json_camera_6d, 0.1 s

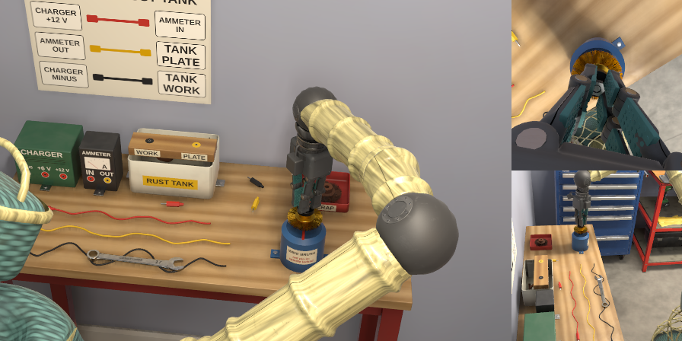R 106 60 1774, -4 77 64, 52 56 -64, 13. Camera 2111, 3 -78 -63
{"arm": {"position": [0.106, 0.060, 1.774], "rotation": [0.855, -0.307, 0.418, 0.517, 0.563, -0.644], "gripper": 0.013}}

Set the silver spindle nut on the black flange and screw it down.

{"arm": {"position": [0.106, 0.060, 1.774], "rotation": [0.997, -0.009, 0.071, 0.060, 0.639, -0.767], "gripper": 0.000}}
